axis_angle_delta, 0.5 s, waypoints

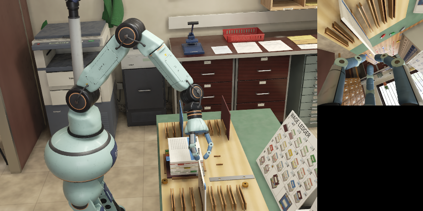R 471 -285 223, 4 -61 -79, 49 -68 54, 25, tips 0 -20 147, 18 11 147, -18 10 147. Base. Camera 309 -1528 1058, 1 90 -44, 100 -4 -5

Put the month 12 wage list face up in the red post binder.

position: 0.1 -0.4 -5.4; rotation: -0.65 0.56 -0.51 3.3; gripper: 2.5; thumb: 0.0 0.0 0.0; index: 0.0 0.0 0.0; middle: -0.1 0.0 0.0
base: 0.0 0.0 0.0
